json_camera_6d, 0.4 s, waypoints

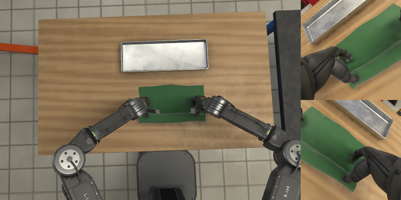R 205 44 1030, -15 56 82, -5 -83 55, 51, tips 13 7 105, 20 71 105, 5 71 105, -8 34 55, -18 33 50. L -11 50 1032, 19 55 81, 0 83 -56, 50, tips 13 -8 104, 20 -71 105, 5 -71 105, -8 -34 56, -18 -33 50. Base. Camera 1939, -1 -8 -100
{"right": {"position": [0.205, 0.044, 1.030], "rotation": [-0.987, -0.044, -0.157, -0.051, -0.831, 0.555], "gripper": 0.051, "thumb": [0.013, 0.007, 0.105], "index": [0.020, 0.071, 0.105], "middle": [0.005, 0.071, 0.105], "ring": [-0.008, 0.034, 0.055], "little": [-0.018, 0.033, 0.050]}, "left": {"position": [-0.011, 0.050, 1.032], "rotation": [0.981, -0.107, -0.161, -0.002, 0.828, -0.561], "gripper": 0.050, "thumb": [0.013, -0.008, 0.104], "index": [0.020, -0.071, 0.105], "middle": [0.005, -0.071, 0.105], "ring": [-0.008, -0.034, 0.056], "little": [-0.018, -0.033, 0.050]}, "base": [0.000, 0.000, 0.000]}

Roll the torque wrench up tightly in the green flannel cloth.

{"right": {"position": [0.195, 0.065, 1.021], "rotation": [-0.977, -0.022, -0.213, -0.029, -0.972, 0.234], "gripper": 0.051, "thumb": [0.013, 0.007, 0.105], "index": [0.020, 0.071, 0.105], "middle": [0.005, 0.070, 0.105], "ring": [-0.008, 0.034, 0.055], "little": [-0.018, 0.033, 0.050]}, "left": {"position": [-0.013, 0.074, 1.023], "rotation": [0.973, -0.081, -0.217, 0.028, 0.971, -0.237], "gripper": 0.051, "thumb": [0.013, -0.008, 0.105], "index": [0.020, -0.071, 0.105], "middle": [0.005, -0.070, 0.105], "ring": [-0.008, -0.034, 0.055], "little": [-0.018, -0.033, 0.050]}, "base": [0.000, 0.000, 0.000]}
